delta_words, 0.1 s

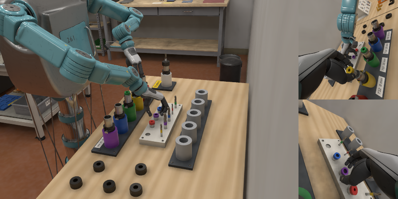R -11 642 1072, 0 100 0, 99 0 15, 35, tips 15 22 124, 23 72 125, 6 72 125. L -100 522 1208, 0 100 -1, -60 1 80, 18, tips 15 -30 124, 24 -63 125, 6 -63 125. Base. Camera 702, -3 47 88, 100 6 0

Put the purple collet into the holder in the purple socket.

R right 1 down 9 tipaway 0 close 20t500512501i500490501m500489501 L left 2 tipaway 0 close 15t501491497i499505499m500504498 B500500500
